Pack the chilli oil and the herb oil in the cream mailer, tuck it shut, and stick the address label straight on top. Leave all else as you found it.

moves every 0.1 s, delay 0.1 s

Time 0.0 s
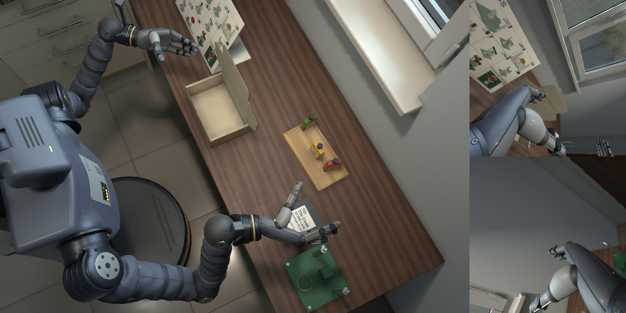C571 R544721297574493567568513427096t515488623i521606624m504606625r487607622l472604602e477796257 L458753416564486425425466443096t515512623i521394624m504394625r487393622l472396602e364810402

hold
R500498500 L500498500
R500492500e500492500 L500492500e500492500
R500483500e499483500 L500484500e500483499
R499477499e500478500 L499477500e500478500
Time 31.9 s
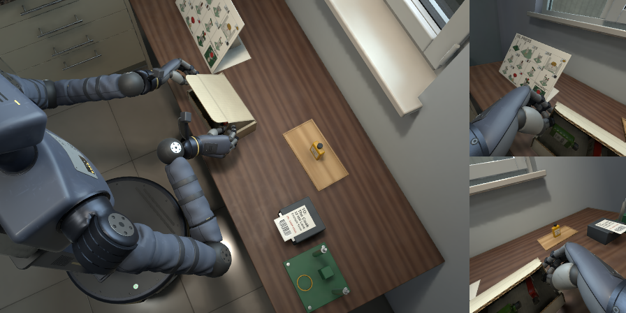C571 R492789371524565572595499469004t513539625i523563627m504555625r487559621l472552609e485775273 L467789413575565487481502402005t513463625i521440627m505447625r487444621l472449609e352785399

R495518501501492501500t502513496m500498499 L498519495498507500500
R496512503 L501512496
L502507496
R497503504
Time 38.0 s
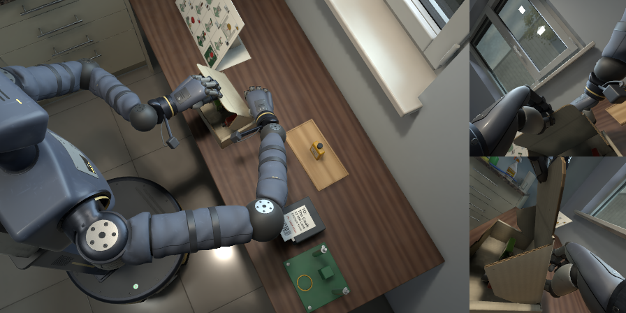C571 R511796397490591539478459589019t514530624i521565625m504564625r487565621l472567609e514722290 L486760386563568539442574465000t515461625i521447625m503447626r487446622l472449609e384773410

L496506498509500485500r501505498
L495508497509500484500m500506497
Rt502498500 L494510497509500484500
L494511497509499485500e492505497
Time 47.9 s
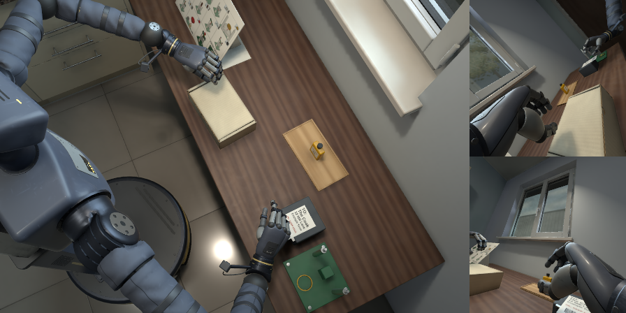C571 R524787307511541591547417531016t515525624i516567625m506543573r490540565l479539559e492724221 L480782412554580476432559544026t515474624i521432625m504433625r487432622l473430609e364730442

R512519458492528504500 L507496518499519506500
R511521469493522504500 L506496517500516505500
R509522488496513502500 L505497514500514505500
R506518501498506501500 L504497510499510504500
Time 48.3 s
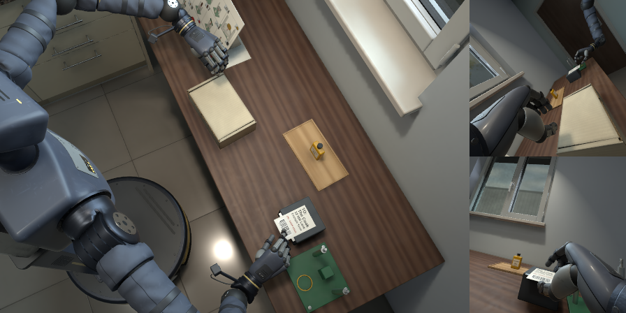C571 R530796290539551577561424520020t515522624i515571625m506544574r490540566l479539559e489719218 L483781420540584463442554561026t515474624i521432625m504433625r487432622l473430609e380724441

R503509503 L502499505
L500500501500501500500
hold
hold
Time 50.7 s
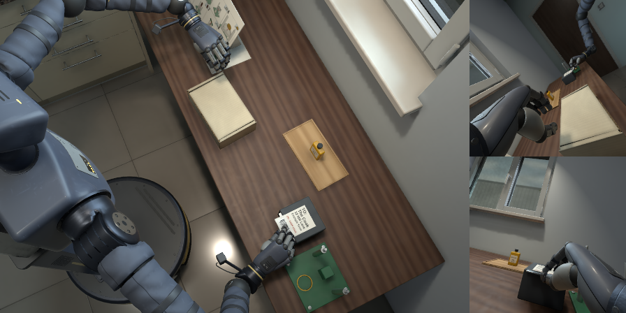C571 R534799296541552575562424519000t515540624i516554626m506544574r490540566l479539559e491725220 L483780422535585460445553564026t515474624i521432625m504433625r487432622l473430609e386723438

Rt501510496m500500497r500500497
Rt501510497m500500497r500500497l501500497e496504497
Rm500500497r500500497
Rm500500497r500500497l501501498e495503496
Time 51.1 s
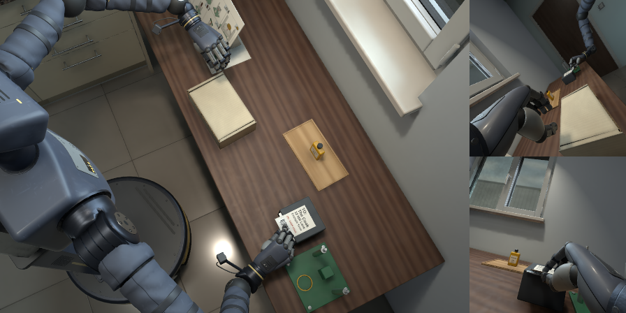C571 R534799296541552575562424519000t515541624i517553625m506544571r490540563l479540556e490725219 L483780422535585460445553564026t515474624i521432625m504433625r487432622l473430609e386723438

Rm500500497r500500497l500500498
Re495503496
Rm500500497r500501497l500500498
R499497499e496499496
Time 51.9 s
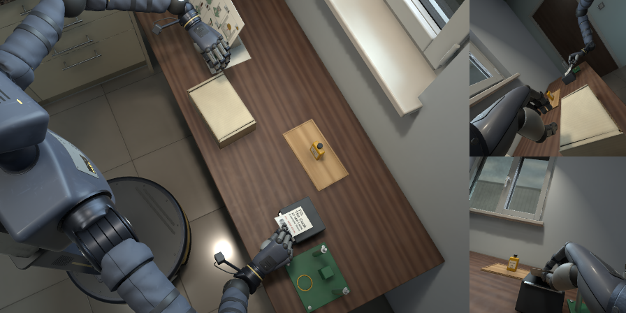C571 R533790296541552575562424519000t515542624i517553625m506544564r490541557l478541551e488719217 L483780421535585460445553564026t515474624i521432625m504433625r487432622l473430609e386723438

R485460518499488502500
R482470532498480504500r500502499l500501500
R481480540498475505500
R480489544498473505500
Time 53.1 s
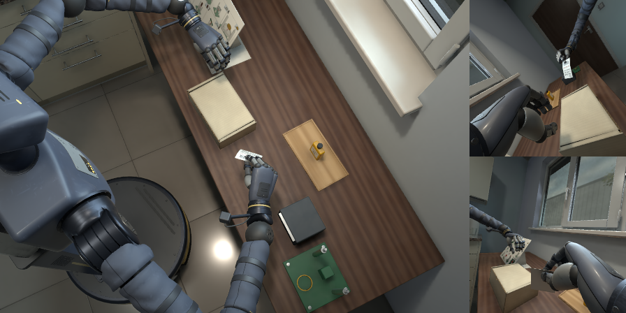C571 R507772343472559575539435566000t515542624i517553625m506545563r490543556l478542551e490730220 L483780421535585460445553564026t515474624i521432625m504433625r487432622l473430609e386723438

R476500549501508498500
R474500548502513497500
R474501545503518496500e457586537
R476501543503521496500e443584546
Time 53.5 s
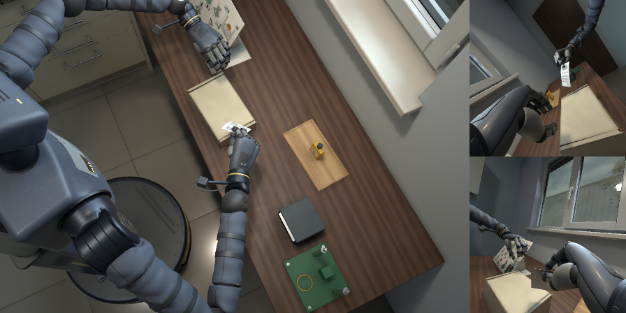C571 R497772365484559579545433559000t515542624i517553625m506545563r490543556l478542551e487754232 L483780422535585460445553564026t515474624i521432625m504433625r487432622l473430609e386723438

R478500542503523495500e435574556
R476501543503524495500e429560564
R476501543503524495500e426545568
R479499538503520496500e433528561
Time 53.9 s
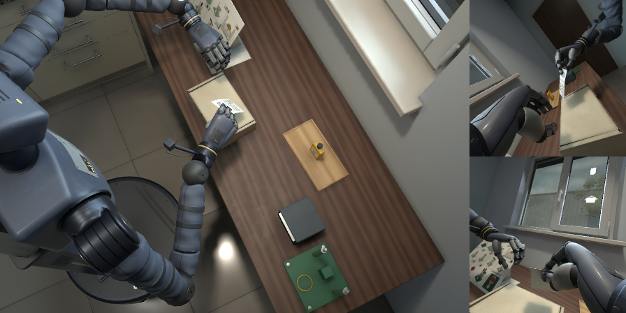C571 R488773384516555582557427537000t515542624i517553625m506545563r490543556l478542551e460786255 L483780422535585460445553564026t515474624i521432625m504433625r487432622l473430609e386723438

R484499529502515496500t502509497e450513546
R491499515501508498500e475504524
R497499504500503499500e493501507
hold
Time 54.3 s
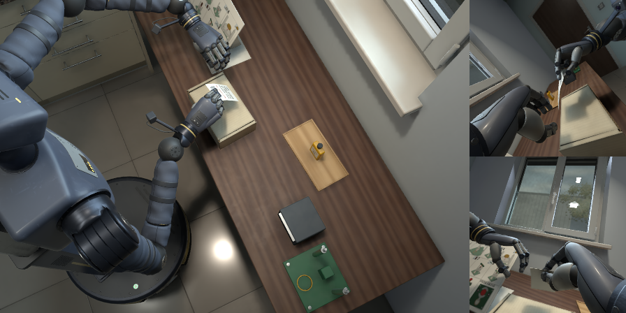C571 R483772394533552578560424525000t515542624i517553625m506545563r490543556l478542551e439794275 L483780422535585460445553564026t515474624i521432625m504433625r487432622l473430609e386723438

hold
R500511500502501500500e497500496 L504503494
R499523499503502501500e493501494 L508506487
R498532498503502502500e493501492 L511507482
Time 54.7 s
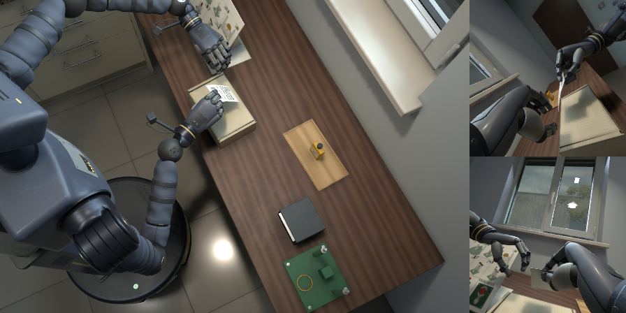C571 R483776394535551579561424523000t515542624i517553625m506545563r490543556l478542551e438794275 L484781420535585460445553564026t515474624i521432625m504433625r487432622l473430609e387724438

R497534498503502501500e499499492 L513508480
R495532498502502501500e506498492 L513509479
R494528498502501501500e511499493 L514509478
R494522497e514499493 L513509479
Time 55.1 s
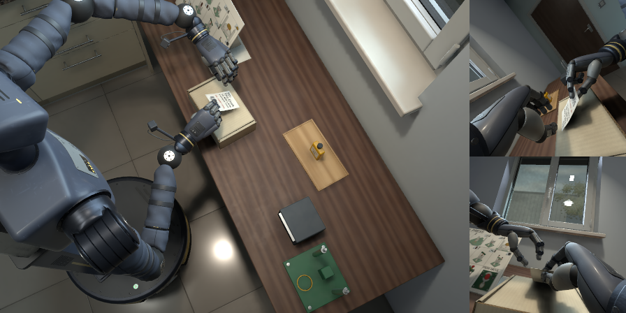C571 R481789393536549579563424518000t515542624i517553625m506545563r490543556l478542551e438794271 L490785411535585460445553564026t515474624i521432625m504433625r487432622l473430609e391726436

R495518496e515498494 L512509480
R496513497e513498496 L511507484
R497510498e510498498 L509507486
Re506499499 L507512486
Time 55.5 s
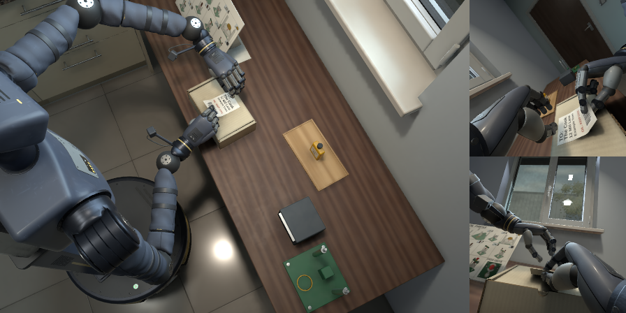C571 R479797392536548580563424517000t515542624i517553625m506545563r490543556l478542551e444793269 L495789403535585460445553564026t515474624i521432625m504433625r487432622l473430609e396729433

L505517486
L503512491
hold
hold
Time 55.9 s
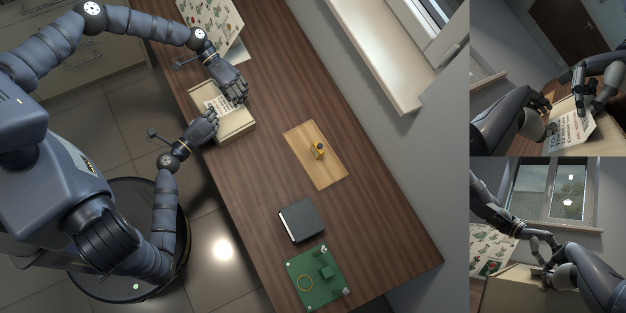C571 R479797392536548580563424517000t515542624i517553625m506545563r490543556l478542551e445793268 L497794398535585460445553564026t515474624i521432625m504433625r487432622l473430609e399733430

hold
hold
R500499500t502506497i501492497 L500506500
R501498501t500502499i500497499 L500511499
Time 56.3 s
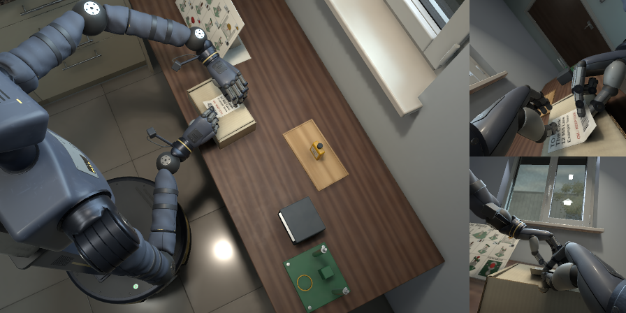C571 R479797392536548580563424517000t515542624i517553625m506545563r490543556l478542551e445793268 L497794399535585460445553564026t515474624i521432625m504433625r487432622l473430609e399733430

R501497501t500499500i500501500 L500509498
R501498500t500498500i500503500 L500505499t499504501
R501498500t501497500i500504500 L499498498t499506502
R501498500t501496500i500505500 L497492497t499507502
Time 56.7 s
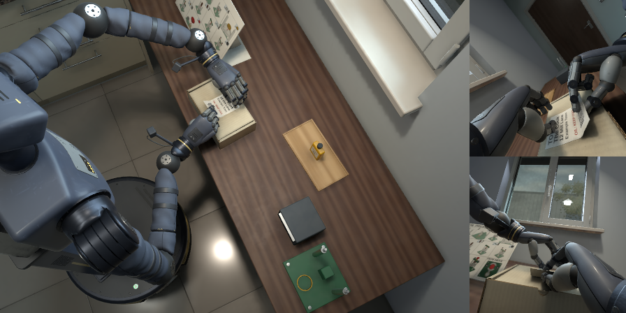C571 R479797392536548580563424517000t515540624i517554625m506545563r490543556l478542551e445793269 L497796399535585460445553564023t515470623i521432625m504433625r487432622l473430609e399734430

R501498501t501494500i499506500m500499505r500498504l501498503 L488494493t500506501
R500498501t500493500m500499504l500499503 L480501490t500502500
Rt500494501m500499508r500498507l500499504 L484510493t500499500
R499499500t501495501r500500504l500499502 L493516498
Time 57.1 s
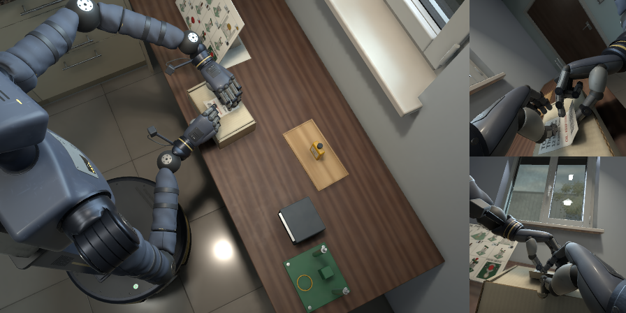C571 R480796392536548580563424517003t515534624i516560625m507544566r490541559l478541553e445793269 L492795396535585460445553564029t515476625i521432625m504433625r487432622l473430609e394732433

R499499499m500501504r500500504l501498504 L499514499
R498499498m500500502r500500502l501499504 L500511498t501507501
R497499498t503501500m500500502r500500502l501499503 Lt501512502
R496499498t503502500r500500502l500500502 Lt500514503
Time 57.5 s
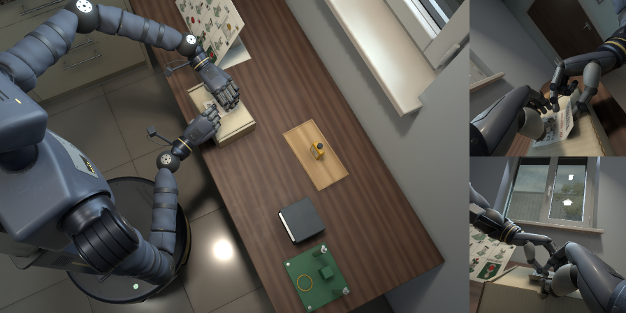C571 R479795392536548580563424517008t513529625i516561625m507544572r490541564l479539558e445793269 L490797396535585460445553564017t515464622i521432625m504433625r487432622l473430609e393734433

R496498498t503502500m500500502l500500501 Lt500517504
Rt504503500r500499501 Lt500519504
Lt500521504
Rt504504499 Lt500522504
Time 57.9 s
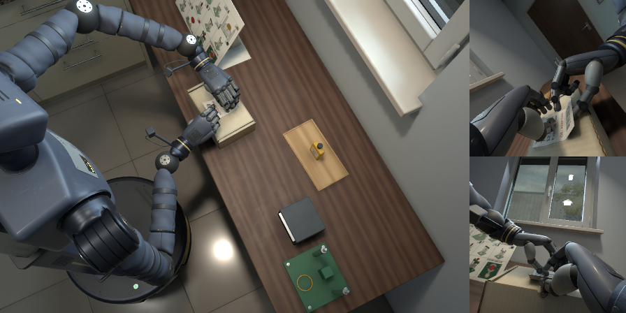C571 R479795391536548580563424517007t514530625i516561625m507543574r490540566l479539560e445793268 L491797396535584460445554564018t515465622i521432625m504433625r487432622l473430609e393734433

Rt504498499i499505500 Lt500524504
R498499498t500488499i499513500 Lt500525504
R497500498t498487500 Lt501526504
R496500497 Lt501527503
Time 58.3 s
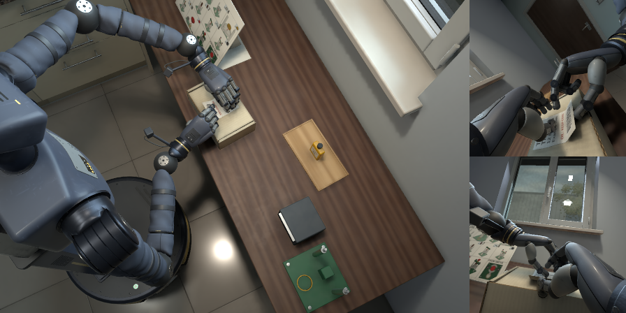C571 R477795390536548580563424517016t517525624i515569625m507543575r490540566l479539560e444793268 L491796395535584460445554564020t515468623i521432625m504433625r487432622l473430609e393734433

R495499497 Lt501528503
R493499496 Lt501529502
R492498494 L499509500t501530502
R493497489 L497501500t501531502
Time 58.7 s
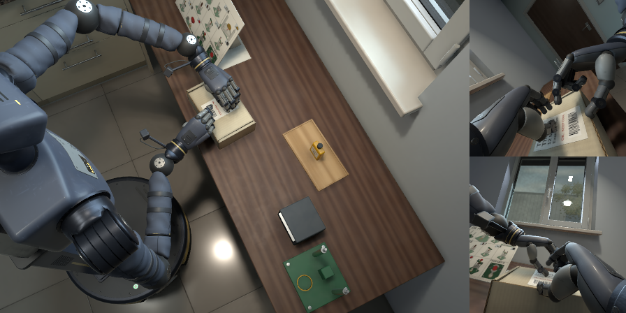C571 R474794388536548580563424517024t515520624i515574625m507543575r490540566l479539560e442793266 L491796395535584459445554564022t515469623i521432625m504433625r487432622l473430609e393734433

R496495483500499500500 L493493498
R503491476500497500500 L483495491t501527501
R511487469500494500500 L474503484t501517499
R518483463500492500500 L480512486t502509499
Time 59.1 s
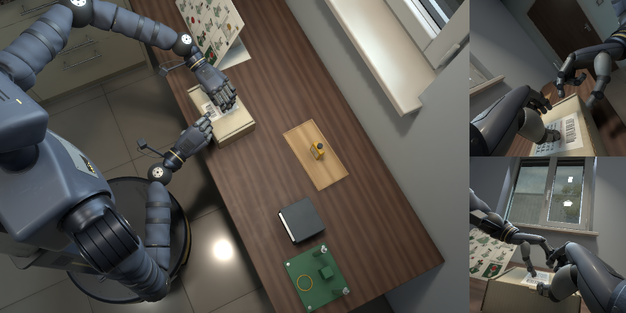C571 R473792381534548580563424519024t515519624i515574625m507543575r490540566l479539560e443791258 L488793393535585460445553564041t514488626i521432625m504433625r487432622l473430609e390731436

R522481460500491500500e537471451 L491517493t504505499
R524480459500490500500 L496518496t508503500
R524481461500490500500 L498515496500501503500t510502501
R521484468500491500500 L499507495507504510500t511502501
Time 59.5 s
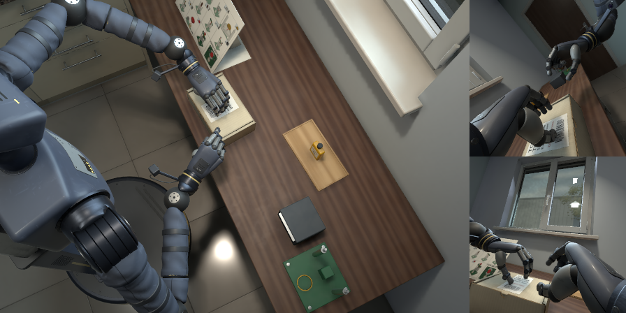C571 R483782362522548585559424528024t515519624i515574625m507543575r490540566l479539560e457779237 L482794391535585462444552565036t509483624i521432625m504433625r487432621l473430609e385731437

R516487475500494500500 L499500496516508517500t512503502
R509492486500497500500 L499502500524510524500t509502501
R503498495 L498507504527510526500t503497500
L499509505519506517500t496492499e537471474
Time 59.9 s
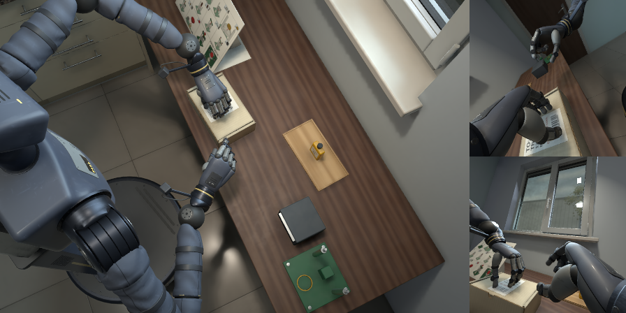C571 R488777353515549586556424533024t515519624i515574625m507543575r490540566l479539560e465766224 L481796391505599485444515581037t521484626i521432625m504433625r487432621l473430609e400712433

L500510504t494492499e512499491
L499508503t495494499e501507500
R500500502500500500500 L499507503t496494499i500502500e501505500
L501501502t498492498i500504499m500503500e501501500
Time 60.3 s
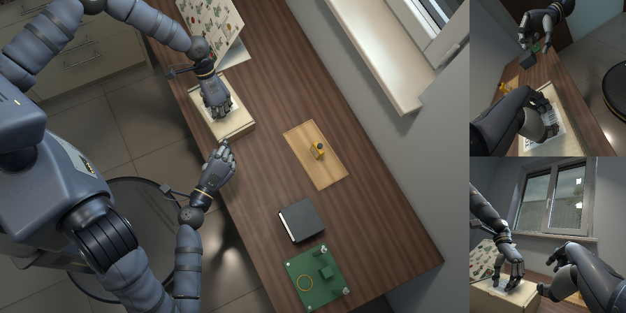C571 R488777353515548586556424533024t515519624i515574625m507543575r490540566l479539560e465766224 L480798392496600496446501584030t517476625i521432625m504431625r487432621l473430609e409705427

L504495503t499491498i500504499e499500501
R500500501 L515494509t499501500i500498500m500500501e504509498
L523498515500500500500e509521495
L518506510e507523494
